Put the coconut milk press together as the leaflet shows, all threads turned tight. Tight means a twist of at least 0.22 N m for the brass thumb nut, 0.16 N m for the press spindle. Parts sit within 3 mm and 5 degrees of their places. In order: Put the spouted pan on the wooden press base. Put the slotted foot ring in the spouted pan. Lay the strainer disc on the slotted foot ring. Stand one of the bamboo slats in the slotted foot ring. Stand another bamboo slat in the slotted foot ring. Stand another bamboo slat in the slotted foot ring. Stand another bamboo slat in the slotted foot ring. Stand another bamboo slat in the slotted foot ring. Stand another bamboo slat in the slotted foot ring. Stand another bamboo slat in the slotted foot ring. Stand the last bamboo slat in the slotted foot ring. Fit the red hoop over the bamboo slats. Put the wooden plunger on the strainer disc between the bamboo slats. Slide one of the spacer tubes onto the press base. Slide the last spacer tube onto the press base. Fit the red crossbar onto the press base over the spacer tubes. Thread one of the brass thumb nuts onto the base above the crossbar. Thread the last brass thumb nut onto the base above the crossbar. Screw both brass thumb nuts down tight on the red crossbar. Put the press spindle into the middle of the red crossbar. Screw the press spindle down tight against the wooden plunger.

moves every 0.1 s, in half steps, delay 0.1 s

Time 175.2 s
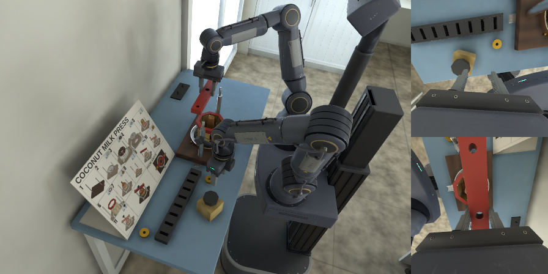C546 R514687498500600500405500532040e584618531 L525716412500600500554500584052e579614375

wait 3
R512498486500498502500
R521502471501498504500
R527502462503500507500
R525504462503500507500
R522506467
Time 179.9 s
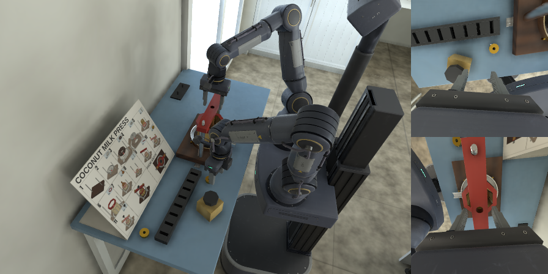C546 R520694489499600500405499531056e585617530 L524722419500600500554500584052e569615377

R564476569500504500500 L488574559
R579482586500504500500 L492560545
R586486595500504498500 L495542532
R588492596500504498500 L498518514
R586498595500504500503 L499504504
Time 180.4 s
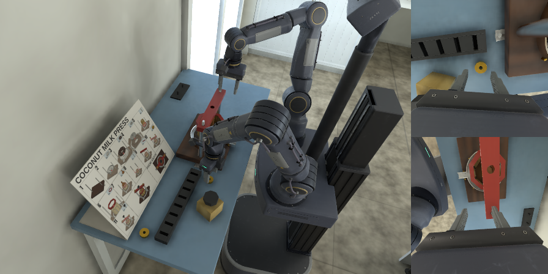C546 R538688508499600500406499534056e611613531 L521740433500600500553500585052e546622388

R587500598500504500500
R587502598500504498500
R582502593502504498500
R577500586502504500504
R560500567
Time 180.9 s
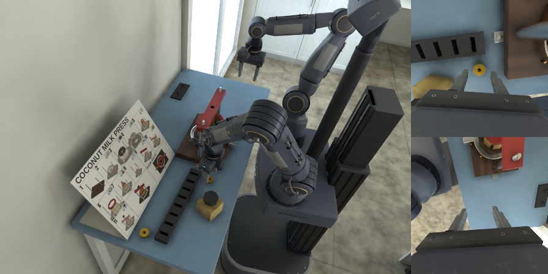C546 R561688534499600500407499538059e637615521 L520741433500600500553500585052e545623389

R543500548500502498500
R522500524
hold
hold
hold
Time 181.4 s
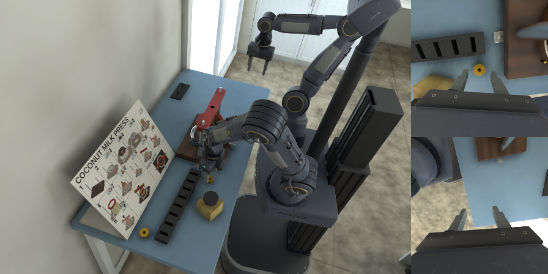C546 R570688545500600499408500539060e642616517 L520741433500600500553500585052e545623389

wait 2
L500498498
hold
R500500500
L502500498
hold
